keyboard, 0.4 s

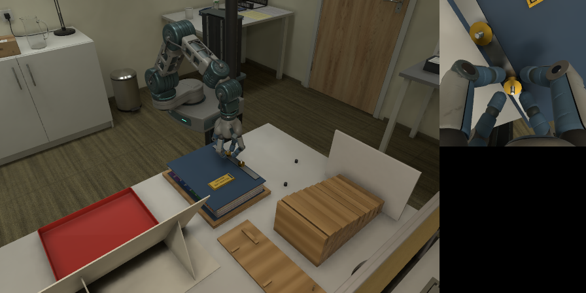R 26 758 997, 0 100 0, -83 0 55, 34, tips 0 -27 157, 27 0 158, 0 27 158, -27 0 158. Base. Camera 1597, 0 59 81, 100 1 0

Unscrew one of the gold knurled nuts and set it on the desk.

> q1 x14 thumb 0 7 0 index -7 0 0 middle 0 -6 0 ring 5 0 0
